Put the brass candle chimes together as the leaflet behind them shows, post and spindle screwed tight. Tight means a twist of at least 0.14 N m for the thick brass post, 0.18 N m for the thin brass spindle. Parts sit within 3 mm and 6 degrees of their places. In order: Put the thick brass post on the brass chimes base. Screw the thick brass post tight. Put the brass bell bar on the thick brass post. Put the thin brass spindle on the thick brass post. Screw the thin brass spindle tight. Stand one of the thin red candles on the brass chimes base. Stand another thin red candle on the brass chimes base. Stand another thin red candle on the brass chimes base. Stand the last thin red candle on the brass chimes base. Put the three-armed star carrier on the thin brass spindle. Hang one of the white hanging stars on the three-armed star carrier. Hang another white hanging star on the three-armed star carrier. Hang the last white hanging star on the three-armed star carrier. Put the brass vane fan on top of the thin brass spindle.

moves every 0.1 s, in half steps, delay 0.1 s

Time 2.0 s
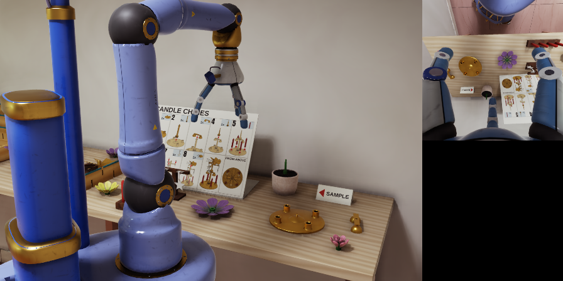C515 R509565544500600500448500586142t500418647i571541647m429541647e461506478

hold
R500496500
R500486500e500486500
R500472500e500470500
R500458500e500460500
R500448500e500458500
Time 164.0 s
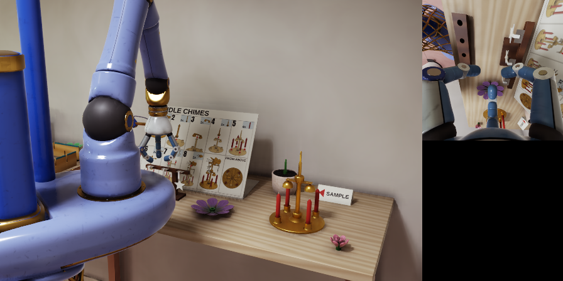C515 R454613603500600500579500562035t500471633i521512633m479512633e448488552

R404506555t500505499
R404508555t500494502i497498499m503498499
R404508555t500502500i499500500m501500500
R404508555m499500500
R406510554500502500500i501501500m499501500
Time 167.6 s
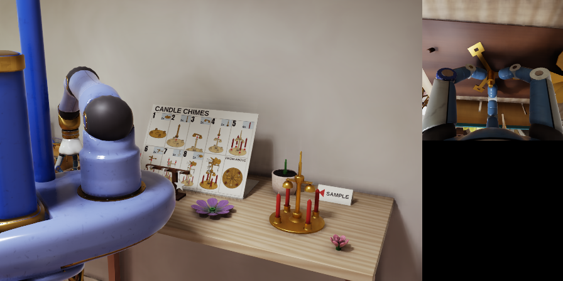C515 R374645649500600500580500559021t500481632i517510633m484509633e406548582

Ri496497500m504498500
Rt500503500i496497500m504498500
Rt500504500i495498500m504497500
Rt500499500i495498500m504497500
Rt500499500i495498500m504497500
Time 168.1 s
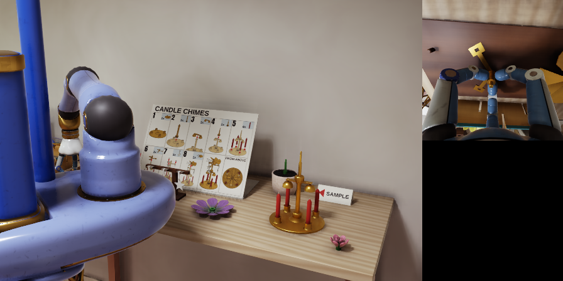C515 R374644649500600500580500559011t500485633i511506633m488507633e406548582

Rt500501499i499499499m501500499
Rt500504498i498498497m503499497
Rt500507496i496497495m505498495
Rt500506497i495496496m506496496
Rt500504498i496497497m504497497
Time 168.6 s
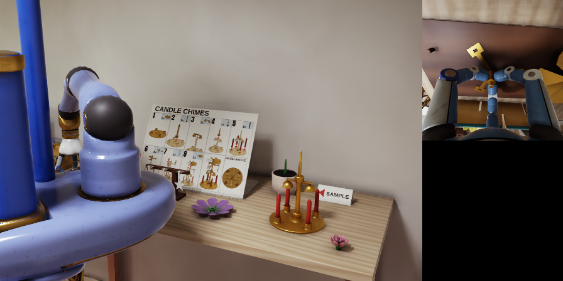C515 R374645649500600500580500559009t500486632i510506632m490506632e406548582

hold
hold
R500478500
R502454499
R511430495500498500500
R524416489500494500500t500504498m504496497
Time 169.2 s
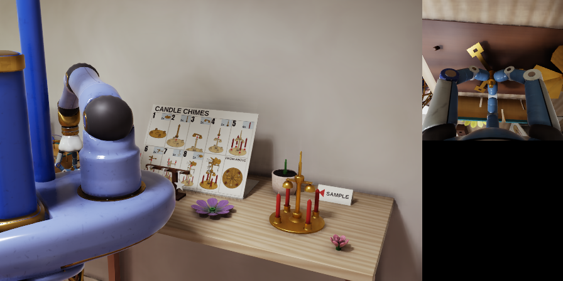C515 R374638649500600500580500560009t500485632i510506632m490506632e407540581

R547416477500490500500
R568426469500486500500i495496497
R584440462500484500500t500505497i495496496m505495496
R592454457498484499500i494496496m506495496
R595464456498486499500
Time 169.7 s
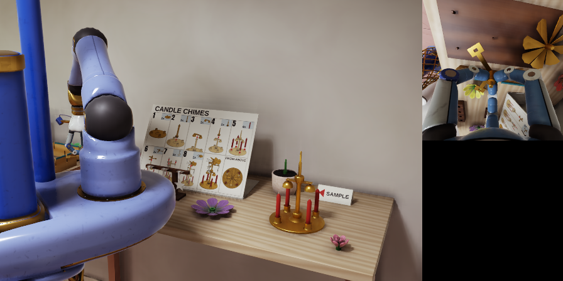C515 R391619642499600502573499568009t500485632i509506632m489506632e419514574

R595470456498486499500
R597470456498486499500
R599470455498486499500
R597472456498484501500
R597474456498484501500
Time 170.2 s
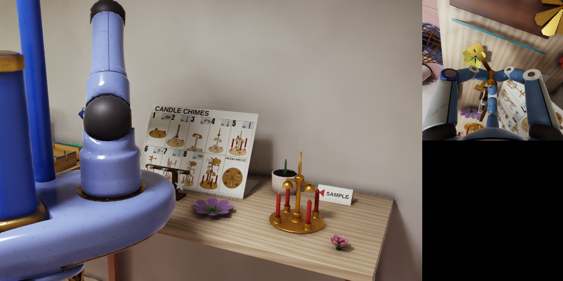C515 R417611630500600501563499577009t500485632i509506632m490506632e434498565

R597474456498486499500
R597474456498486499500
R597474456498486499500
R599476455498486499500
R597476456500486500500
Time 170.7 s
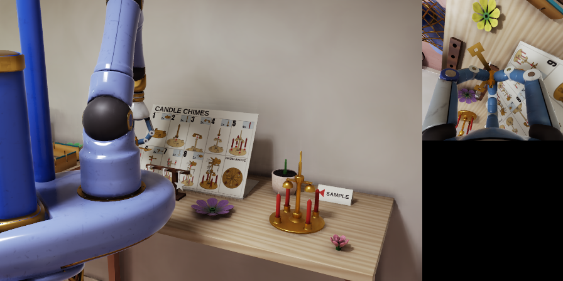C515 R443604618500600501552500585009t500485632i509506632m490506632e447489553

R597476456500484500500
R597478456498484499500
R598480458498486499500
R596480458500486500500
R597480456500486500500
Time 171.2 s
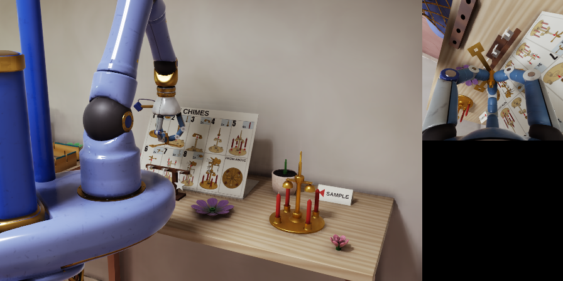C515 R470598606499600501540499592009t500485632i509506632m490506632e457484542

R597480456498486499500t500506497i495495496
R598480458498486499500
R598480458500486500500
R599482455500486500500
R597484456499486498500
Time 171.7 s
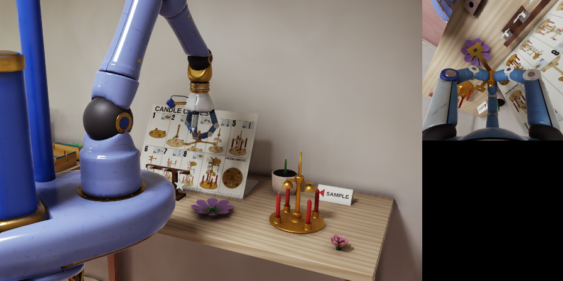C515 R497593594499600501527499596009t500485632i510505632m490506632e465483535

R596484458499486498500
R597484456499486498500
R599486455500486500500
R599488455500486500500
R600488457499486498500
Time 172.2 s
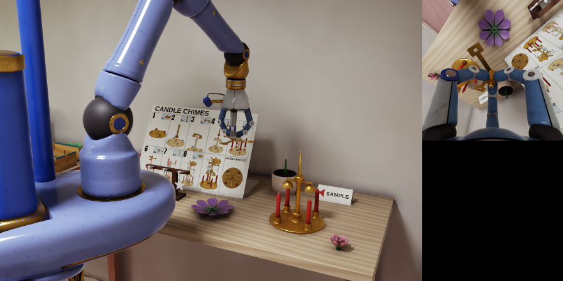C515 R523589582499600501513499599009t500485632i510505632m490506632e475485531

R597488456499486498500
R597488456499486498500
R599490455499486498500
R598494458500486500500
R588502460500488500500
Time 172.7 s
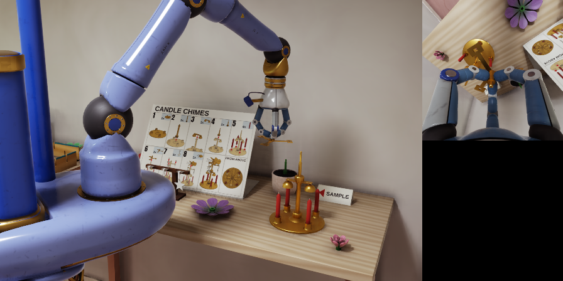C515 R550586569499600500500500600009t500485632i510505632m490506632e489493529

R574508467499492498500
R547512477
R524516489
R510512497
Rm505494495
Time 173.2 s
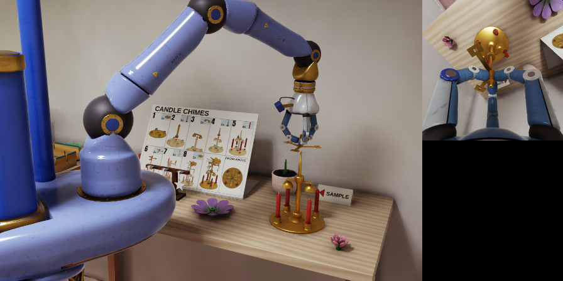C515 R564589563499600500495500600009t500485632i510505632m490506632e496499528

R500500500
hold
hold
hold
R498502501501500498500
R498506501
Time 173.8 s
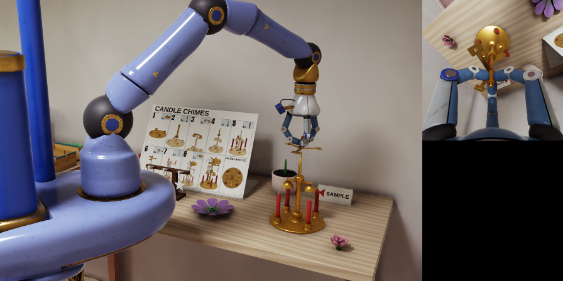C515 R564589563500600500495500600009t500485633i510505632m489505632e496499528

R500506500501498498500
R500508500501498496500t500504497i498497498m503497497
R500508500
R498508501
R500510500t500505497
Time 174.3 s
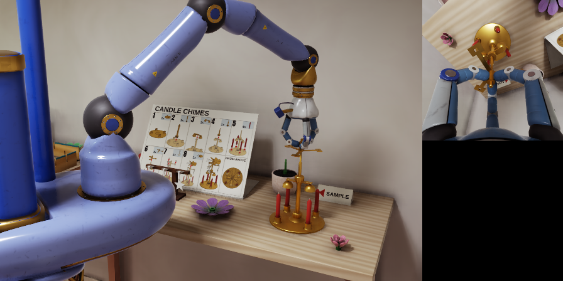C515 R564591563503600501494499600009t500485632i510505632m489505632e496498528

R500510500
R500510500
R500510500
R500510500
R500510500
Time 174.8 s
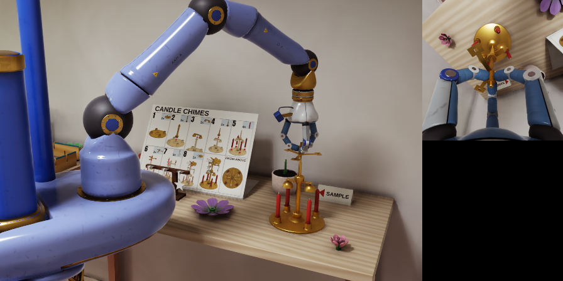C515 R564594563502600501494499600009t500485632i510505632m489506632e497499528

R500510500
R500510500
R500508500
hold
R500502500
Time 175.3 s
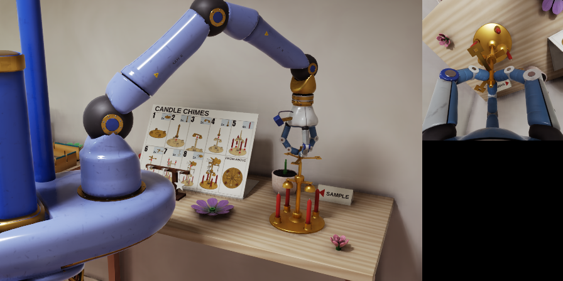C515 R564597563502600501494499600009t500485632i510505632m489506632e497500528

R500502500
R500502500
R499502498
hold
R500498500
hold
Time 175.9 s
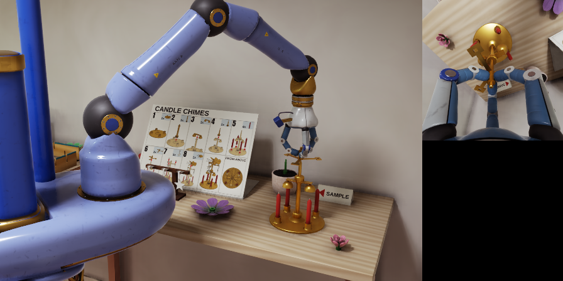C515 R564597563502600501494499600009t500485632i510505632m489506632e497500528

R500500500
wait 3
Rt500504498m502497499
Rt500501500i499499500m501499500
Rt500499500i501500500m499500500
Rt500498500i501501500m499501500
Rt500498499i502501499m498501499
Rt500498500i503501500m498501500
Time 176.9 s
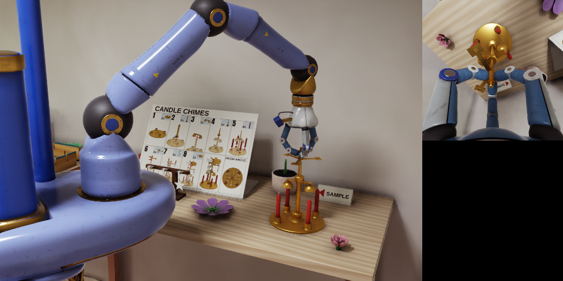C515 R564597563503600501494499600012t500484632i511506632m488506632e497500528

Rt500494500i507504500m494503500
Rt500494500i508505500m493504500
Ri506504500m494504500
Rt500498500
Ri502501501
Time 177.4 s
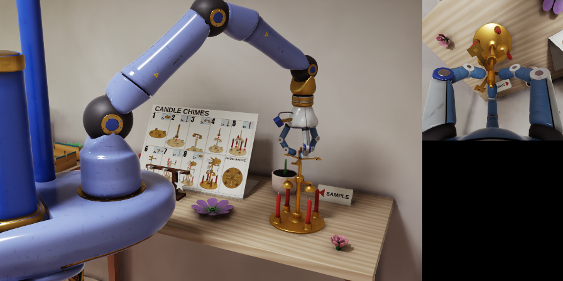C515 R564598563502600501494499600028t500477632i519511632m481510632e497500528

hold
R500494500
R500478500
R492462502
R467458514500506500500
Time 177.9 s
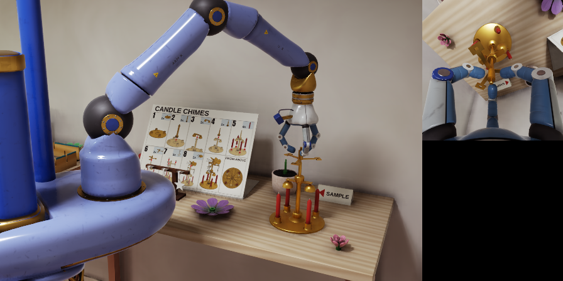C515 R564593563503600501494499600030t500477632i520511633m480511632e496498528

R439468527501510502500
R417492536501514502500
R406514541501516502500
R403526544498518501500
R404528542499518502500
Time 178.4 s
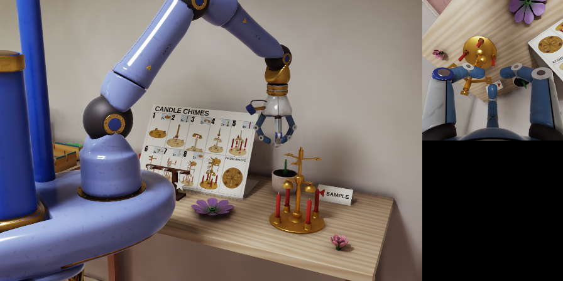C515 R542593573503600501507499600030t500477632i520511633m480511632e483490531

R404530542501516502500
R404530542501516502500
R402528542501516502500
R404528542501518502500
R404530542501518502500
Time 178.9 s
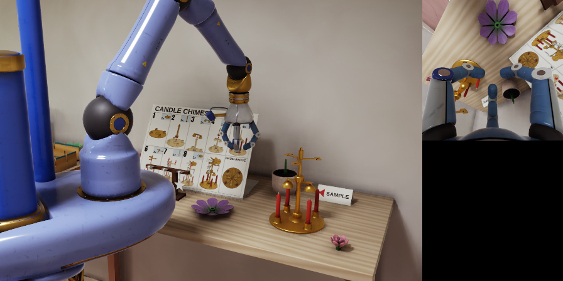C515 R516601585502600501524499597030t500477632i520511633m480511632e473487537

R405530544499516502500
R403530544499516502500
R404530542501518502500
R406532541502518501500
R407534539501516502500
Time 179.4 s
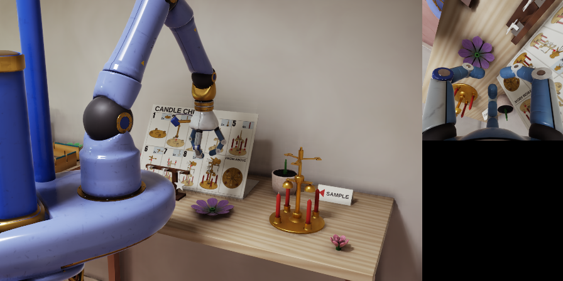C515 R490609597501600500539499592030t500477632i520511633m480511632e465488546

R419536535501512502500
R435536528501508502500
R459530517
R480522508
R492512502502500499500
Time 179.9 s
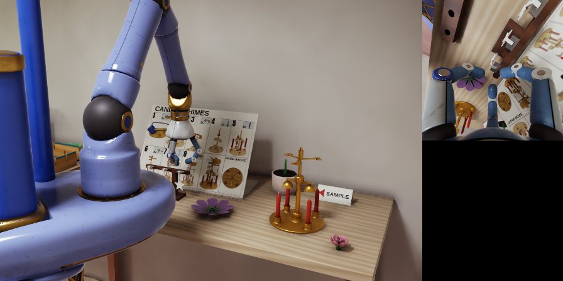C515 R475618603500600500545500589030t500477632i520511633m480511632e460492554

R498504501
R500500500
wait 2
R500500500t500501501i499500500
R500502500t500506501i495498500m504498501
R500508500t500506500
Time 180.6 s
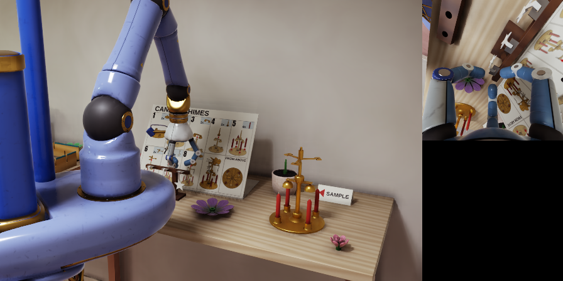C515 R475619603500600501545499589028t500478633i519511633m481511632e460492555

R500510500i495497500
R500512500498502501500t500504500i496497500m505497500
R500512500t500500499i498499499m502499499
R501510502t500502498i496497497m505497497
R501508502t500500499i499500499m501499499
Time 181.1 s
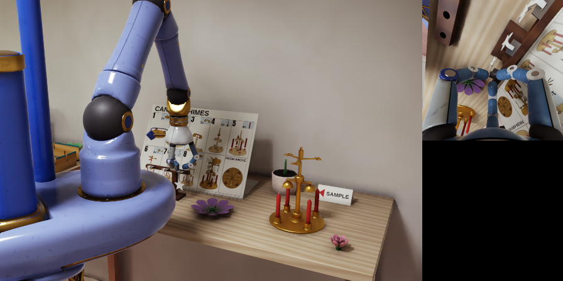C515 R475622604500600500546500589016t500483632i513508632m486508632e460494557

R500510500t500502499i497498498m503498498
R499508498t500501501i501500501m500500501
R499504498i499500500m501499500
R500502500t500502499i497498498m503498498
R500504500t500501500i500500501m501500500
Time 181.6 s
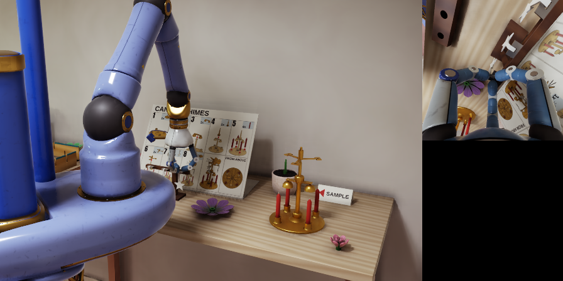C515 R475624604500600500546500589011t500485632i511507631m489506631e461495558

Rt500500501i501501502m499501502
R502502499m498501502
Rm498501501
R500500500
hold
Ri501501501
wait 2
Ri502501501
Rt500501500i501500501
Rt500505499i496497500m504498500
R500498500
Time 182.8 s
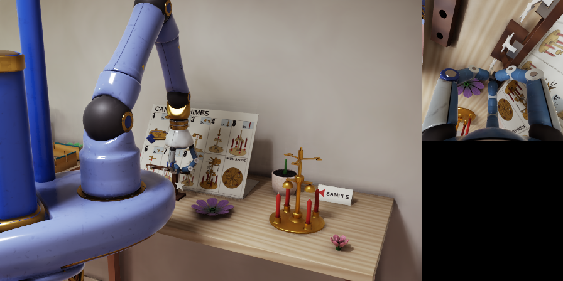C515 R475624604500600500546500589012t500486633i512507633m488507632e461495558

Rt500505500m504498500
Rt500504500i496498500m504497500
Rt500500499i498499499m501499499
Rt500502497i495498496m504497496
Rt500503497i494497495m506497495
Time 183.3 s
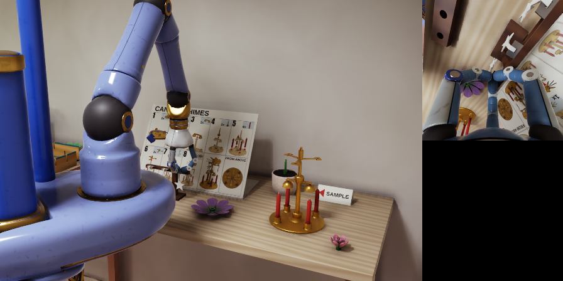C515 R475624604500600500546500589005t500490633i509505634m490505633e461495558

hold
hold
hold
hold
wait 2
R500492500
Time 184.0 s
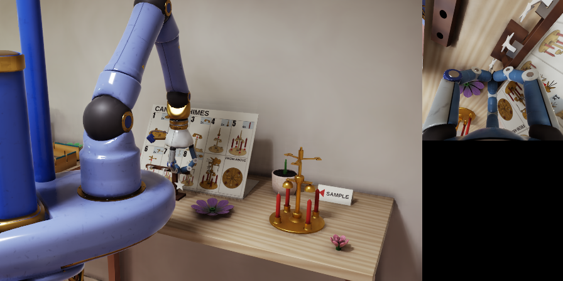C515 R475624604500600500546500589005t500489632i509505633m490505633e461495558

R500484500
R498482494
R495486489
R493486485
R492482481
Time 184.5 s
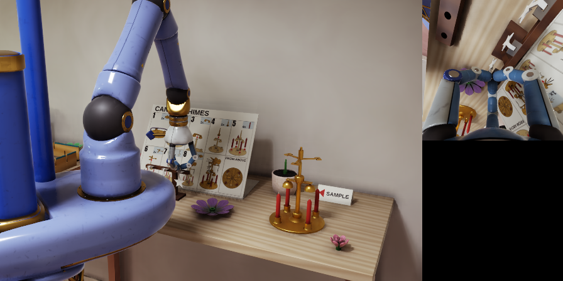C515 R474621602500600500546500589005t500489632i509505633m490505633e460492555

R499464475
R513446467
R543446457
R573456451
R587464444
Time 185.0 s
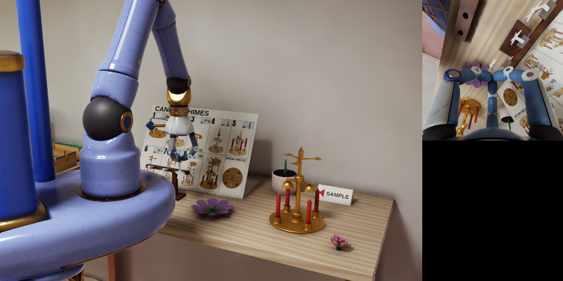C515 R480609593500600500546500589005t500489632i509505633m490505633e460484542

R589468443
R591472443498498501500
R592474445
R589474443500500500500
R591472441
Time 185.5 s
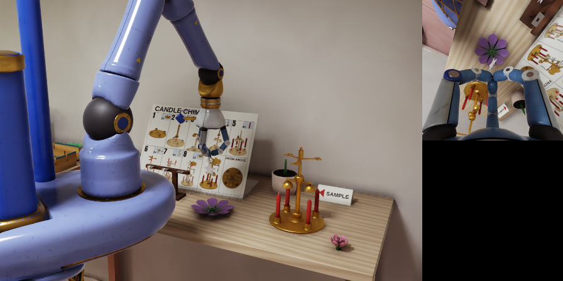C515 R504601578499600500545500589005t500489632i509505633m490505633e467482532

R591474441
R592474445
R590474445
R589474443
R589474443
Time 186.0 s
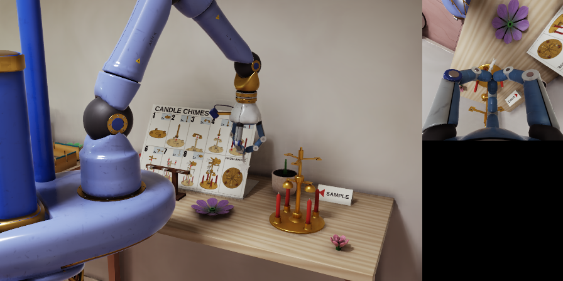C515 R529594562499600500545500589005t500489632i509505633m490505633e474483526

R591476443499498498500
R593482442
R588492446
R566518469
R543540495
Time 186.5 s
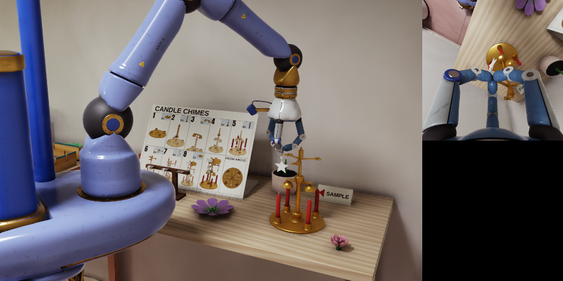C515 R553590547499600500545500589005t500489632i509505633m490505633e487490523

R522534512
R511518515
R504506511
R502502506
hold
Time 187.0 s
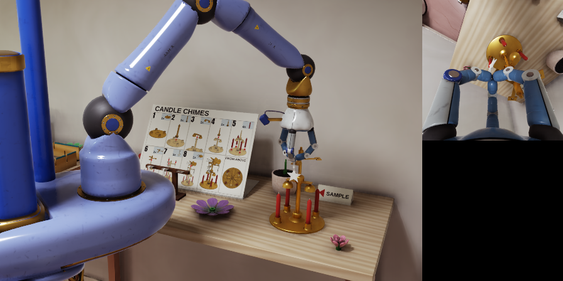C515 R557596549500600500545500589005t500489632i509505633m490505633e491493525

hold
hold
R501500504
R502502508500502500500
R502502508
hold
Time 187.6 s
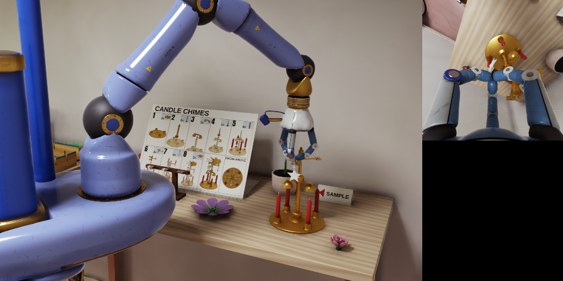C515 R558596551500600500546500589005t500489632i509505633m490505633e491494526

hold
hold
hold
R502500499
R502504499
R499506498
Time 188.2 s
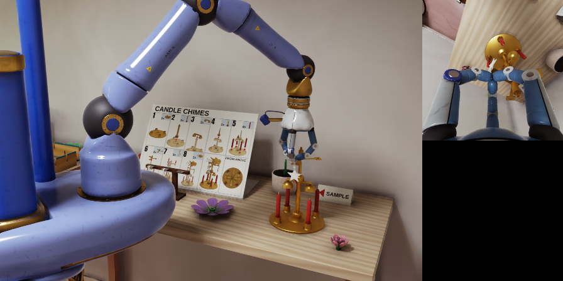C515 R558597551500600500546500589005t500489632i509505633m490505633e491494526

R499506498
R500506500
R500508500
R500506500
R500504500
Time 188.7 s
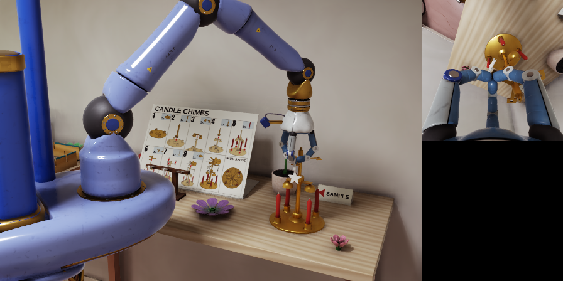C515 R558599551500600500545500589005t500489632i509505633m490505633e492495526

R500504500
hold
R500502500
hold
R500502500
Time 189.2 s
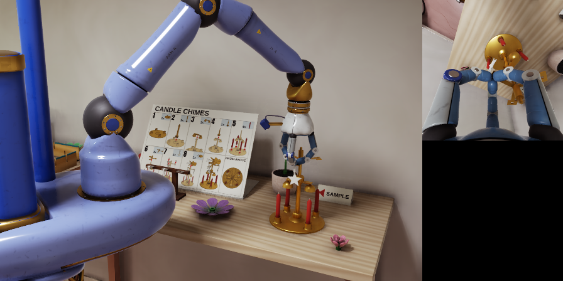C515 R558600551500600500545500589005t500489632i509505633m490505633e492495526

hold
R500502500
hold
R500502500
R500500500
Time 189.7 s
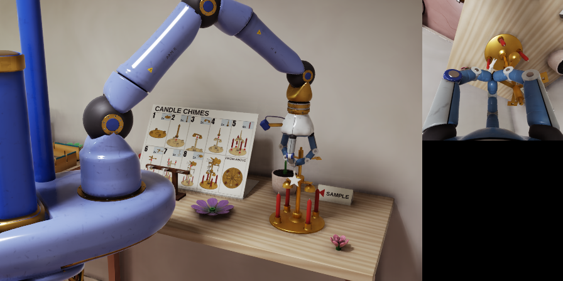C515 R558600551500600500545500589005t500489632i509505633m490505633e493495526

hold
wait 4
Rt500502499i497498498m504499498
Rt500501500i499500500m501500500
Rt500499500i501500500m499500500
Rt500498500i502501500m498501500
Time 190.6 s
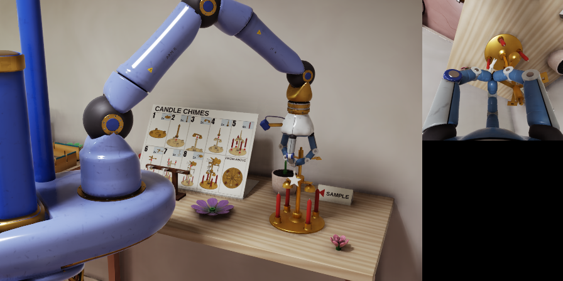C515 R558600551500600500545500589005t500489633i509505633m490505633e493495526

Rt500497500i503502500m497502500
Rt500497500i503502500m497502500
hold
Ri502501500
R496492501
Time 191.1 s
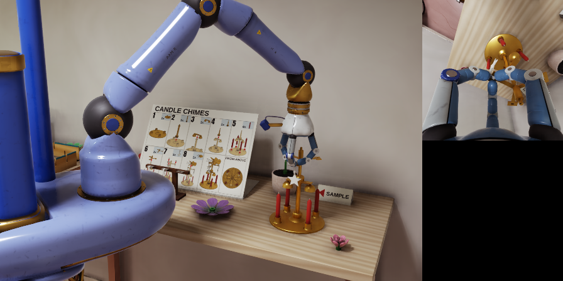C515 R558600551500600500545500589012t500486633i512506633m488507632e493495526

R491476505
R474472516
R443484534
R420498547
R412508554
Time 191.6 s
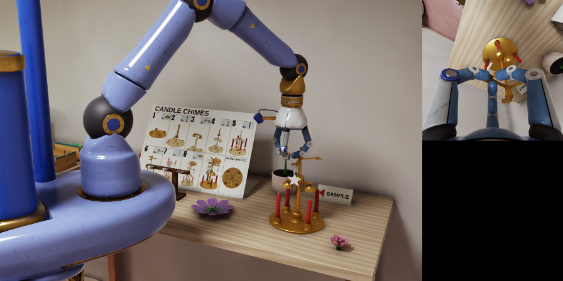C515 R550596556500600500545500589013t500486633i513507633m487507633e485490528

R410514555
R410516555
R410518555
R410518555
R410518555501500502500
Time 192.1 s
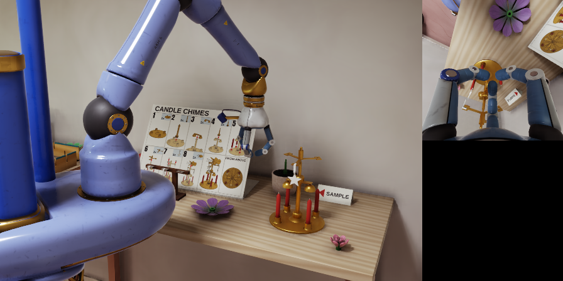C515 R525600571500600500546500589013t500486633i513507633m487507633e474486533

R412518554
R410518555
R410518555
R410518555
R410520555
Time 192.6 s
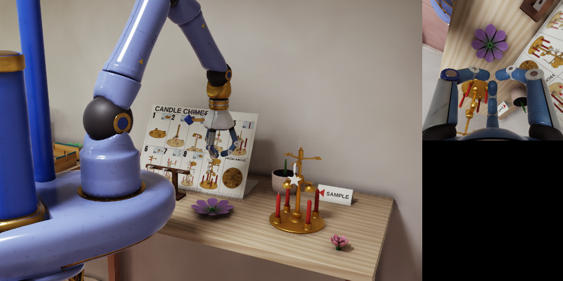C515 R501605586500600500546500589013t500486633i513507633m487507633e466485540

R410520555
R410518555
R412518554
R412522554
R417524550
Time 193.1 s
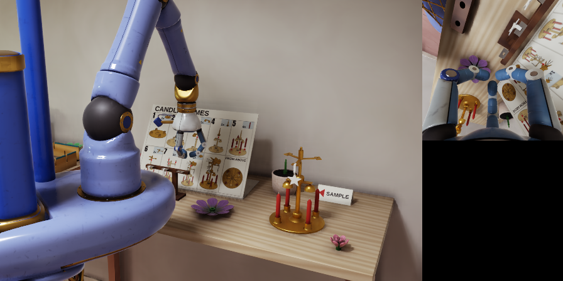C515 R476611601500600500546500589013t500486633i513507633m487507633e458488550

R429528543
R447528533
R470524518
R488516508
R497508503
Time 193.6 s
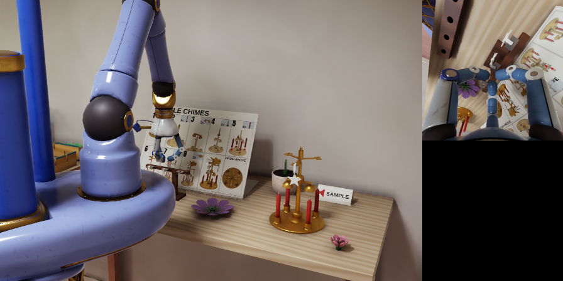C515 R462618610500600500546500589013t500486633i513507633m487507633e453493558

R498504501
hold
hold
hold
R500500500
R500504500
